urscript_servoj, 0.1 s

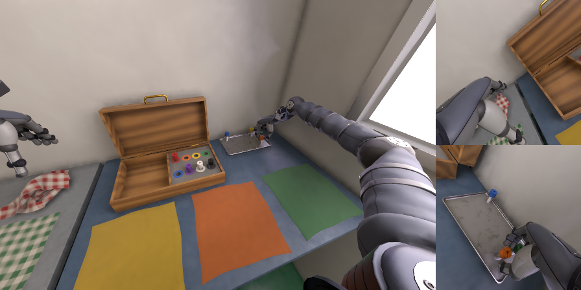R joints 85 62 -82 63 101 -58 -25, 645 -464 53, 0 0 -100, 93 38 0, 31, tips 15 24 124, 23 70 125, 6 70 125, -10 40 66, -21 39 59. L joints 127 62 -99 109 87 -81 48, 520 279 255, 0 0 -100, -100 0 0, 96, tips 15 12 123, 21 -106 124, 4 -106 125, -13 -107 122, -28 -104 102. Torso joints 552. Base. Head -20 37. Camera 132 -30 478, 75 -27 -61, -34 -94 0
servoj([1.4788, 1.0739, -1.4301, 1.1020, 1.7636, -1.0087, -0.4354]) # right
rq_move(173) # right
set_thumb([0.015, 0.024, 0.124]) # right
set_index([0.023, 0.070, 0.125]) # right
set_middle([0.006, 0.070, 0.125]) # right
set_ring([-0.010, 0.040, 0.066]) # right
set_little([-0.021, 0.039, 0.059]) # right
servoj([2.2227, 1.0803, -1.7355, 1.9071, 1.5202, -1.4198, 0.8292]) # left
rq_move(0) # left
set_thumb([0.015, 0.012, 0.123]) # left
set_index([0.021, -0.106, 0.124]) # left
set_middle([0.004, -0.106, 0.125]) # left
set_ring([-0.013, -0.107, 0.122]) # left
set_little([-0.028, -0.104, 0.102]) # left
set_torso([0.552])
set_base([0.000, 0.000, 0.0000])
set_head([-0.3496, 0.6504])

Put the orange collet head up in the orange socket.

servoj([1.4745, 1.0741, -1.4296, 1.1024, 1.7636, -1.0045, -0.4366]) # right
set_thumb([0.015, 0.025, 0.124]) # right
set_index([0.024, 0.070, 0.125]) # right
